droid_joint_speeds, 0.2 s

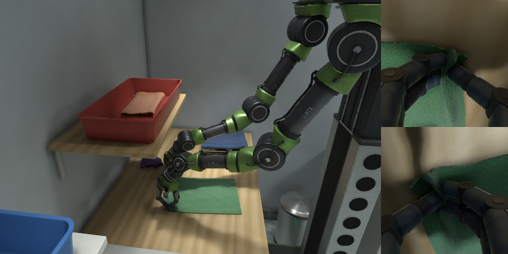R joints -15 22 50 -19 -36 -151, 624 -97 18, -2 -1 -100, -100 4 2, 0, tips 0 -10 144, 12 4 145, -12 3 145. L joints -16 19 56 -18 -38 -152, 607 91 19, -2 0 -100, 100 3 -2, 0, tips 0 11 144, 12 -6 146, -12 -8 146. Torso joints 732. Base. Camera 392 937 806, 13 -89 -43, -99 -14 0

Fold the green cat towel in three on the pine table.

[0.00, 0.01, -0.02, 0.00, 0.00, 0.00, 1.00, 0.000, 0.000, 0.000, 0.000, 0.000, 0.000, 0.000, 0.000, 0.000, 0.00, 0.01, -0.04, -0.01, 0.03, 0.01, 1.00, 0.000, 0.000, 0.000, 0.000, 0.000, 0.000, 0.000, 0.000, 0.000, -0.001, 0.000, 0.000, 0.00]
